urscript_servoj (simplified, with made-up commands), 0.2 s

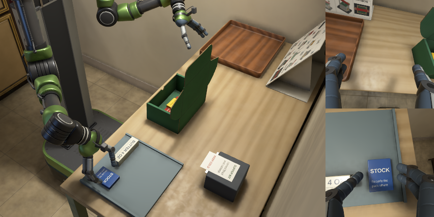R joints 34 14 89 45 -101 55, 577 -427 913, 47 -6 -88, 0 -100 6, 66, tips 0 -42 145, 12 41 146, -12 42 147. L joints 34 -8 122 63 -96 57, 508 313 1011, 74 -6 -67, 0 -100 9, 126, tips 0 75 145, 12 -74 147, -12 -74 147. Torso joints 685. Base. Camera 1058 -853 1830, -37 60 -70, 84 55 3
right: servoj([0.5919, 0.2496, 1.5549, 0.7894, -1.7708, 0.9666])
right: rq_move(122)
right: set_thumb([0.000, -0.042, 0.145])
right: set_index([0.012, 0.041, 0.146])
right: set_middle([-0.012, 0.042, 0.147])
left: servoj([0.5955, -0.1402, 2.1280, 1.1020, -1.6746, 1.0015])
left: rq_move(0)
left: set_thumb([0.000, 0.075, 0.145])
left: set_index([0.012, -0.074, 0.147])
left: set_middle([-0.012, -0.074, 0.147])
set_torso([0.685])
set_base([0.000, 0.000, 0.0000])

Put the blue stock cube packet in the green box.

right: servoj([0.5888, 0.2521, 1.4926, 0.7816, -1.7265, 0.9257])
right: rq_move(121)
set_base([0.000, 0.000, 0.0002])
